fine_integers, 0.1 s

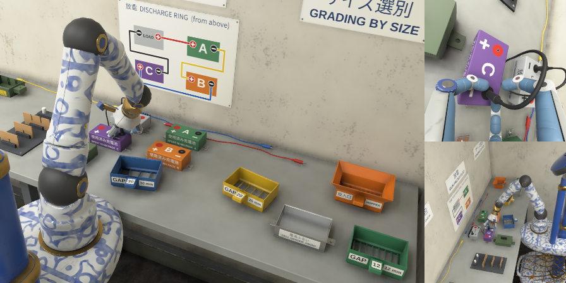R 494 125 905, 32 52 -79, 95 -22 23, 26, tips 0 -21 132, 18 10 133, -18 11 132. Base. Camera -572 -617 1690, 79 30 -54, 39 -92 6
49377,12531,90451,-21271,-18193,-9055,2568,0,-2074,13245,1776,1044,13274,-1782,1144,13200,0,0,0

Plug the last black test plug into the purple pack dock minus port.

49201,12334,90388,-21301,-18085,-8728,3050,0,-2065,13245,1812,1032,13311,-2747,796,13665,-12,8,-1
